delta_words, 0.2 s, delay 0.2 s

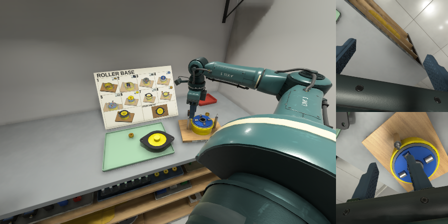R 115 357 508, 0 100 -1, 34 0 94, 46. L -372 172 116, 0 100 0, -67 0 -74, 110. Base. Head -48 35. Camera 495, 0 57 82, 100 0 0

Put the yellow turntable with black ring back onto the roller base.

R left 85 down 17 near 34 ccw 44 L right 0 B500500500
